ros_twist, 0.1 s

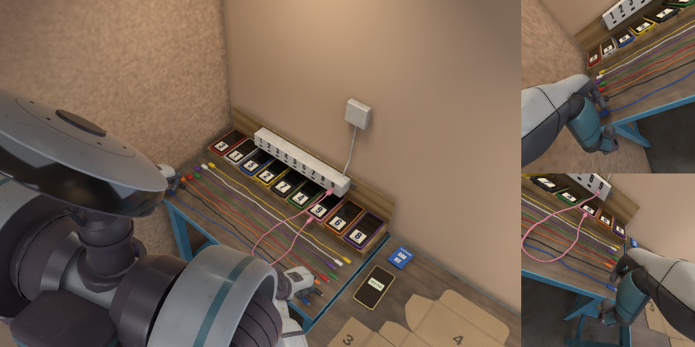R 377 -192 31, -1 -2 -100, 87 -49 0, 27, tips 25 25 134, 25 90 136, 9 54 93. L 560 355 33, 0 2 -100, -99 14 0, 26, tips 24 -25 134, 25 -90 136, 9 -54 93. Base. Camera -199 -361 1177, 62 29 -72, 41 -91 -1

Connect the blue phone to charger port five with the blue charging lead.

right_twist: {linear: {x: -0.002, y: -0.013, z: -0.003}, angular: {x: -0.04, y: -0.18, z: -0.01}}
right_gripper: {position: 0.014}
right_thumb: {thumb_x: 0.003, thumb_y: 0.023, thumb_z: 0.002}
right_index: {index_x: 0.007, index_y: -0.032, index_z: 0.002}
right_middle: {middle_x: 0.000, middle_y: 0.000, middle_z: 0.000}
left_twist: {linear: {x: 0.011, y: 0.025, z: -0.008}, angular: {x: -0.05, y: -0.13, z: -0.01}}
left_gripper: {position: 0.014}
left_thumb: {thumb_x: -0.001, thumb_y: -0.019, thumb_z: -0.001}
left_index: {index_x: 0.001, index_y: 0.032, index_z: 0.002}
left_middle: {middle_x: 0.000, middle_y: 0.000, middle_z: 0.000}
cmd_vel: {linear: {x: 0.000, y: 0.000}, angular: {z: 0.00}}
